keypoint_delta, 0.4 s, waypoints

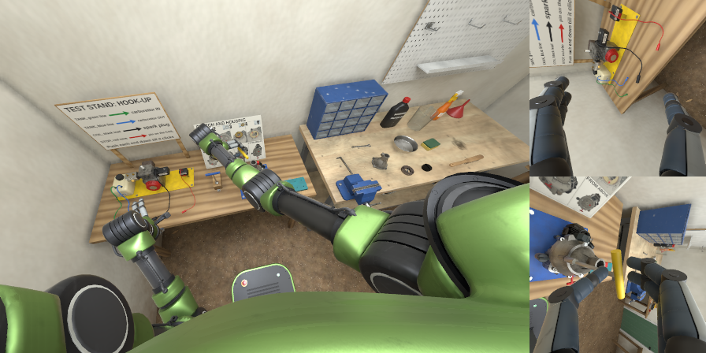R -127 687 575, 65 59 48, 47 -81 35, 26, tips 0 -22 145, 12 21 147, -12 21 146. L -457 686 235, -46 65 61, 39 76 -51, 126, tips 0 75 145, 12 -74 147, -12 -74 147. Base. Head -12 58. Camera 1834, 0 85 53, 100 0 0

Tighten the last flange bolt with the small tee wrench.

R505454478477505519475498530t500500501i500500500m500499500 B500500500
